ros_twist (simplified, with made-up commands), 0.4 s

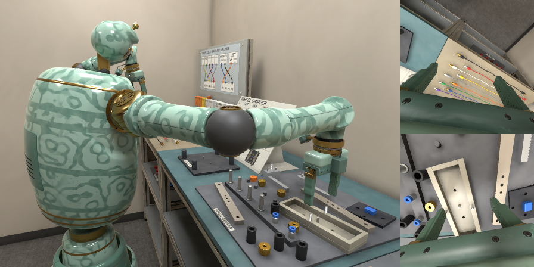R 409 -617 80, 1 0 -100, 98 -18 0, 87. L 378 298 273, 21 0 -98, -1 100 0, 110. Base. Camera -214 -864 388, 63 74 -24, 76 -65 0

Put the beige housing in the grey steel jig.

right_twist: {linear: {x: -0.052, y: -0.019, z: -0.030}, angular: {x: 0.00, y: 0.00, z: 0.05}}
right_gripper: {position: 0.087}
left_twist: {linear: {x: 0.000, y: 0.000, z: 0.000}, angular: {x: 0.00, y: 0.00, z: 0.00}}
left_gripper: {position: 0.110}
cmd_vel: {linear: {x: 0.000, y: 0.000}, angular: {z: 0.000}}
